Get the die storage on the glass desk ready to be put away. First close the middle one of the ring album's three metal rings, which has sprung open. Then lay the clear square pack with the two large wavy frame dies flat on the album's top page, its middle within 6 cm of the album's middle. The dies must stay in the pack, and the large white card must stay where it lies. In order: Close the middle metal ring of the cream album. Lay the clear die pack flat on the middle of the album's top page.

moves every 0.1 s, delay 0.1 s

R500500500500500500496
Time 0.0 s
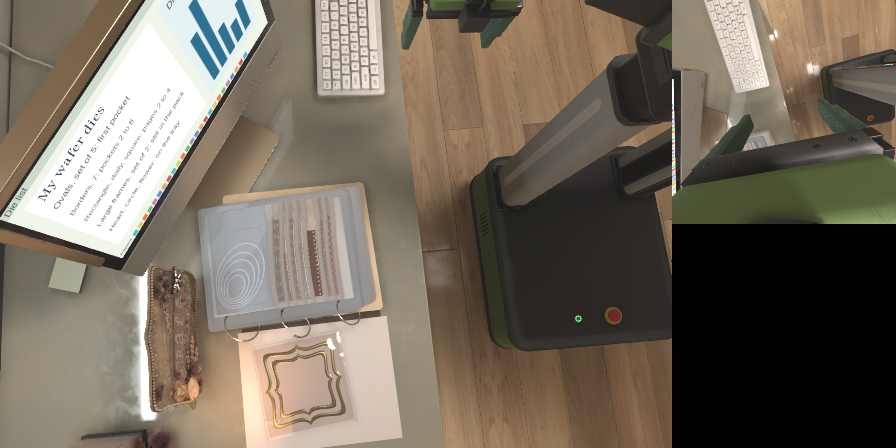C580 R541678350493600506600506505110e569612336

R493499487501501503500
R483497467503504508496
R474495448504506513500
R469492437503507517496
R464490435501507519500
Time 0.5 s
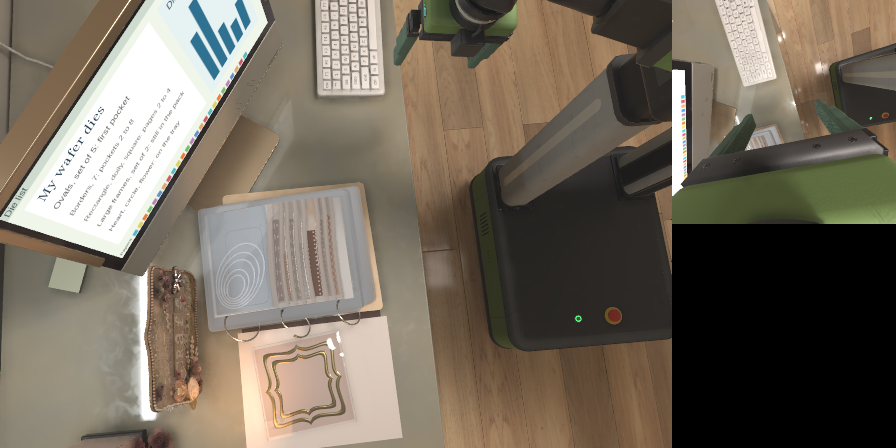C580 R536678340485598510599515501098e569612328

R459489437498506519496
R455487438495506519500
R453486439492505519497
R455484438489505519500
R457482436487504519496
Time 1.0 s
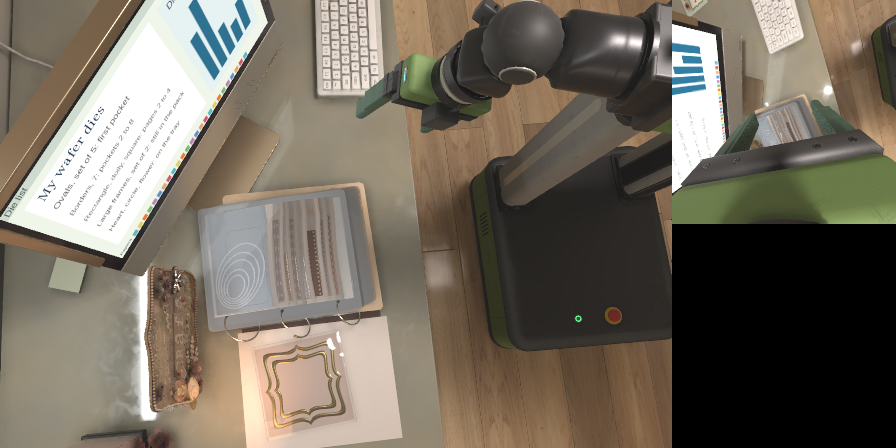C580 R519673316461592509592539492091e569612307

R461480435484504518500
R465478435482503517497
R470477437479502515500
R475476439478501513496
R480476440476500511500
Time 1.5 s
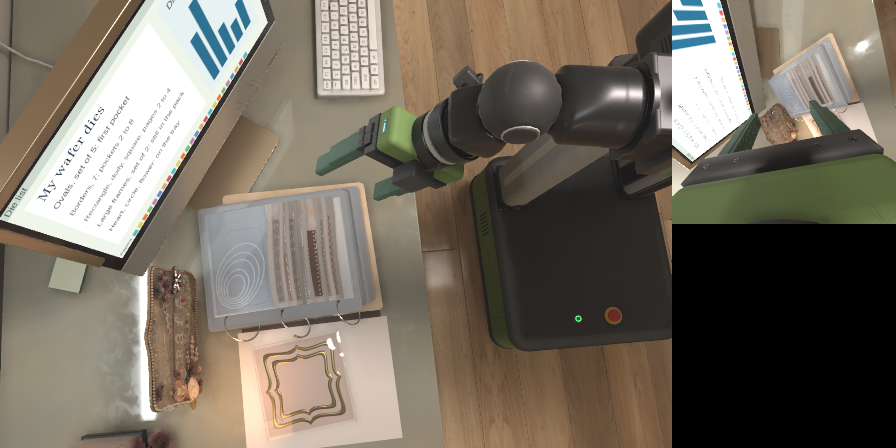C580 R504666290441581492580556477080e568612295

R485476442476499509497
R486475444475498507500
R484475447475497505500
R481474448475496503500
R478474449474496501495
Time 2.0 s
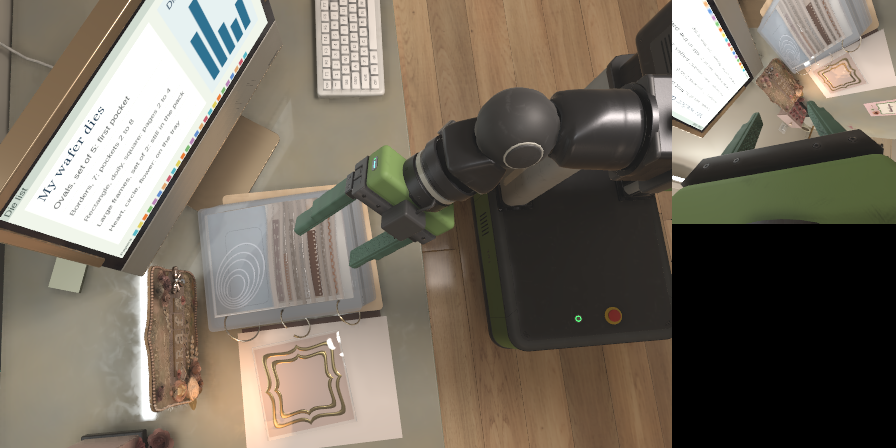C580 R497657268433567468574554459077e567612289

R476474450474495500500
R476474452475495498500
R480478462480495498500
R487486477
R494492490494498499500
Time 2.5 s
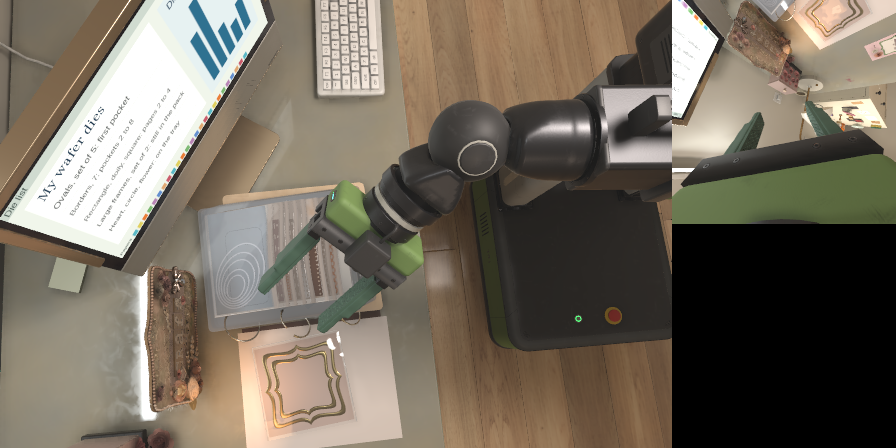C580 R488648249436554444577538449072e556612287

hold
hold
R500499500
R500500500500500500500
R500502500
R500506500e500506500
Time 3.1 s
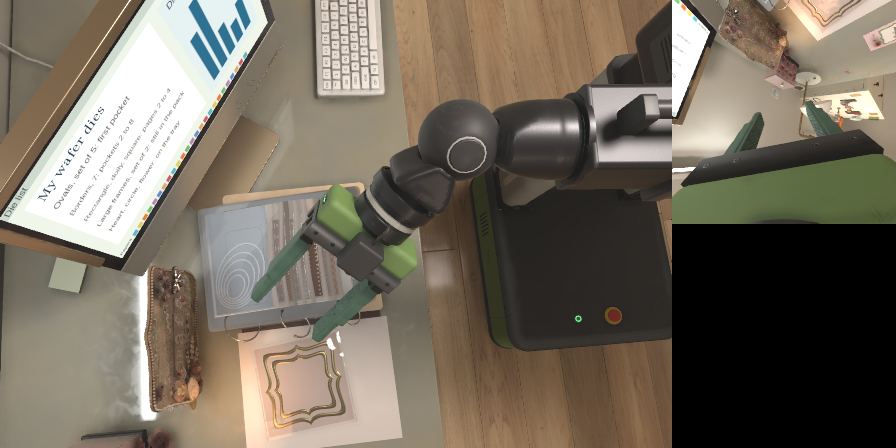C580 R487646248437552442578536448072e554612287

R500511500e500511500
R500516500e500517500
R500521500e500522500
R500526500e500525500
R500531500e499528499
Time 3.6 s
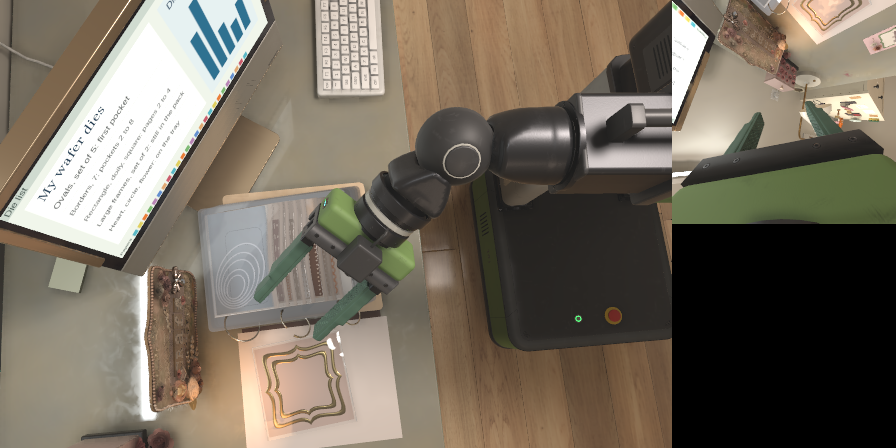C580 R487652248437552442578536448072e554616287

R500535500e498530498
R500536499e498530498
R500536499e498530499
R500533499e499530499
R500533500e500530500
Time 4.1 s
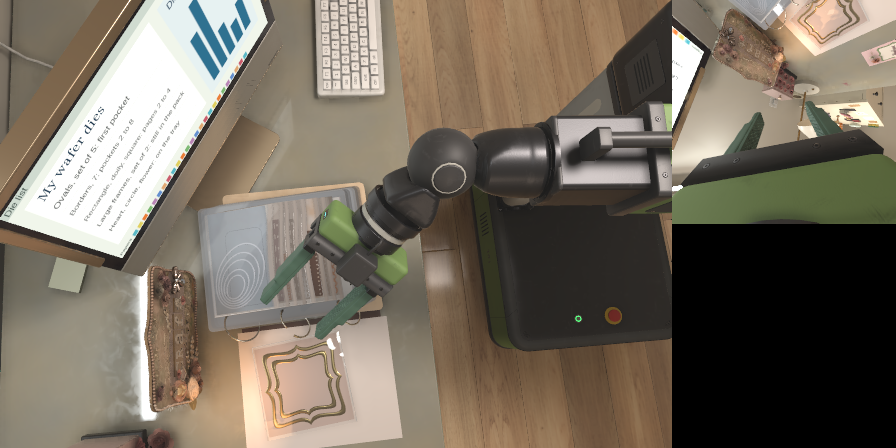C580 R487665248438553442578536449072e554628287

R500533500e500530500
R500533500e500530500
R500533500e500530500
R500532500e500530500
R500533500e500530500
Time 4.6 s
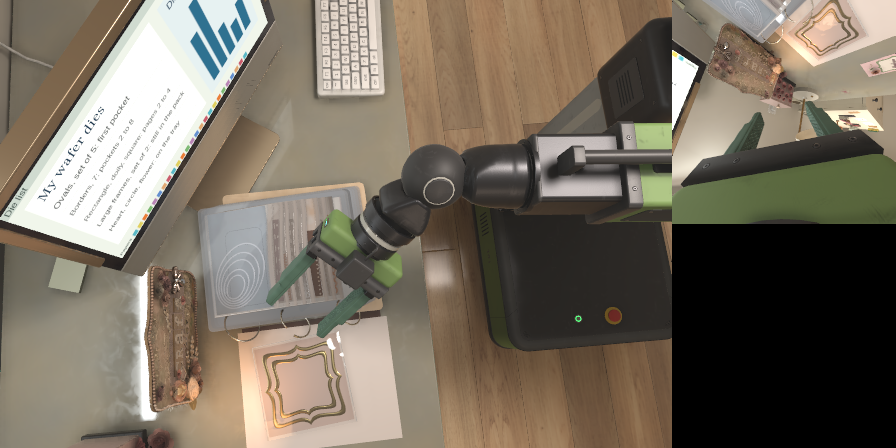C580 R487677248438553442578536449072e553640287

R500533500e500530500
R500533500e500530500
R500533500e500530500
R500533500e500530500
R500533500e500530500
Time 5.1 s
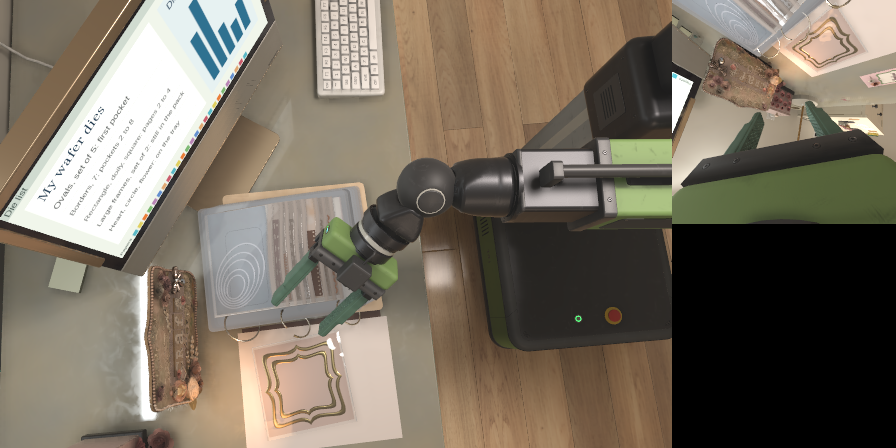C580 R487690248438553442578536449072e553653287

R501533499e500530500
R501532499e500530500
R500533499e500530499
R500532500e500530500
R500532500e500530500
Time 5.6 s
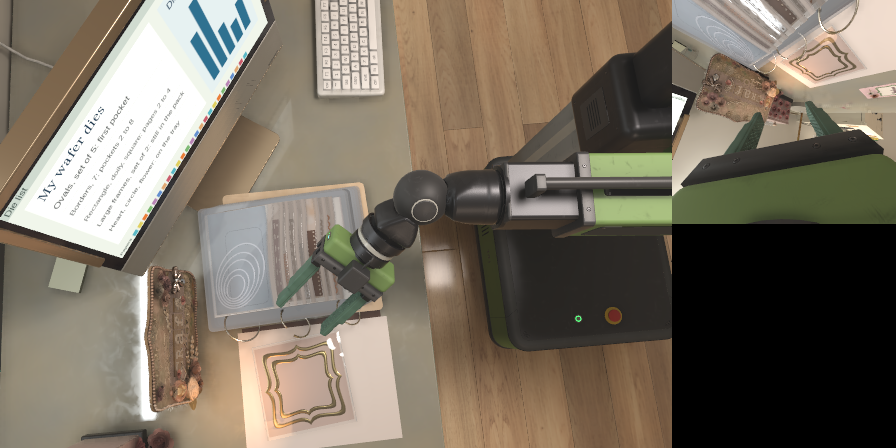C580 R487702248438553442578536449072e554665287

R500533500e500530500
R500533500e499530500
R500533500e499530500
R500533500e500530500
R500532500e500530500
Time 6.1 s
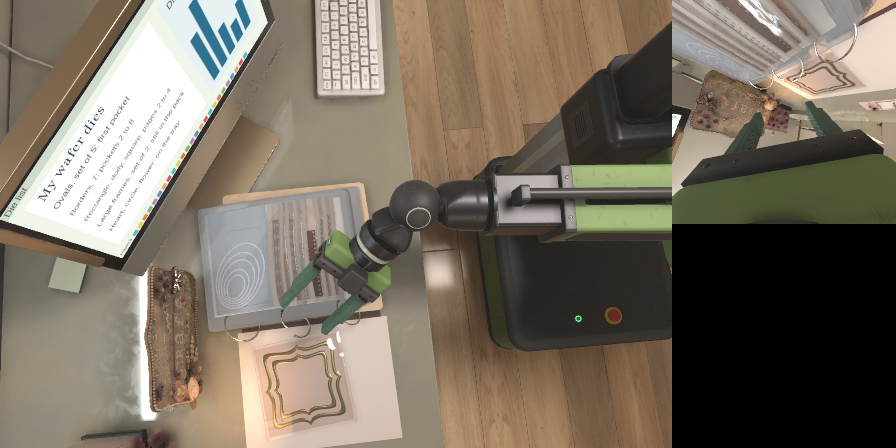C580 R487715248438553442578536449072e554678287

R500529500e501530501
R500525500e502529501
R500520500e502523501
R500514500e501516501
R500508500e500509500
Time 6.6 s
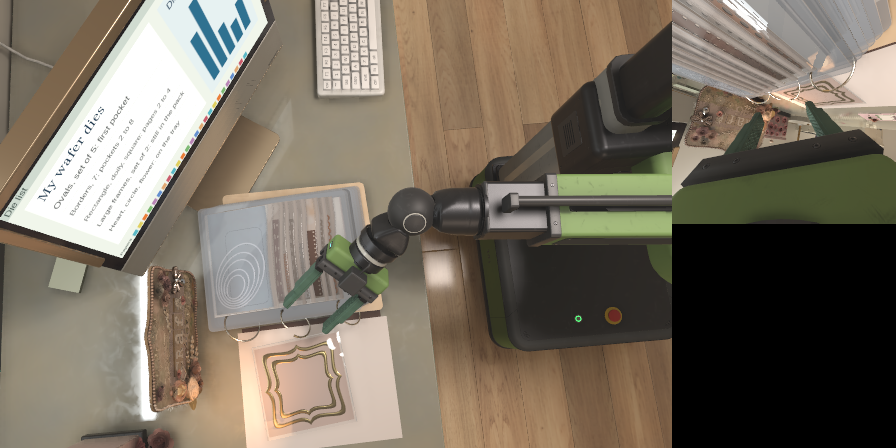C580 R487725248437552442578536448072e554690287

hold
hold
hold
R496506495502500498500
R492512491504500496500
R488517487506500494500
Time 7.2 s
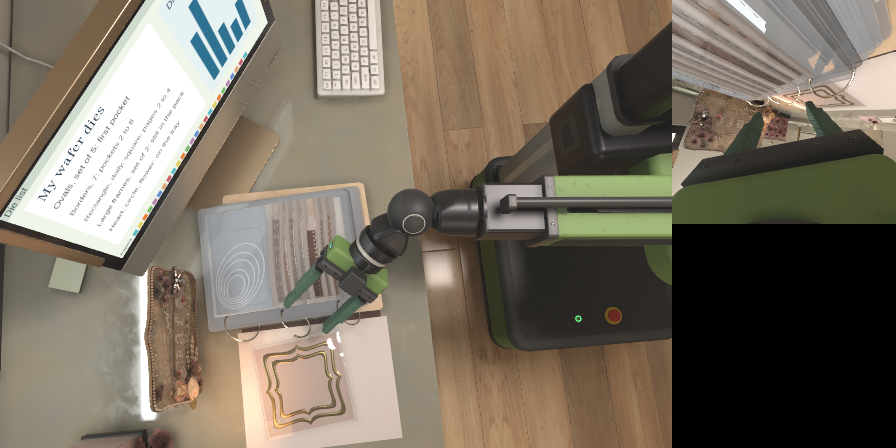C580 R487727248437552442578536449072e554692287

R487519486507500493500
R487519486507500493500
R487518487507500493500
R491513490505500495500
R495508494
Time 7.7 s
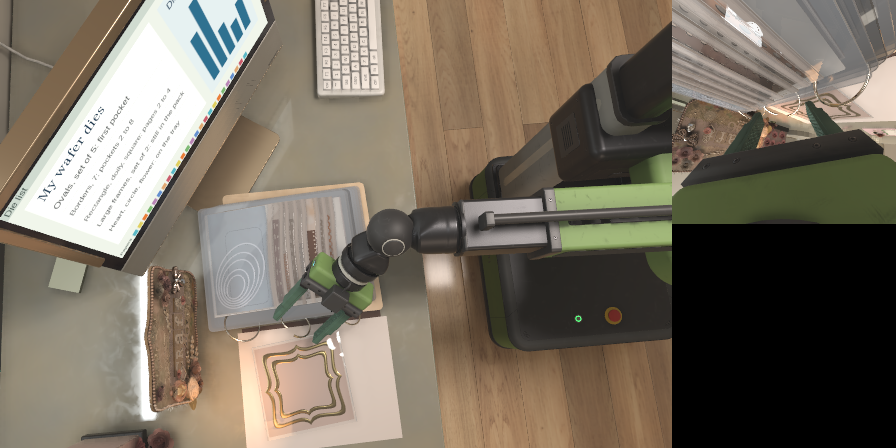C580 R482734243443562447581533452072e545692280

hold
hold
hold
R497499501500500500486
R495498503499500501476
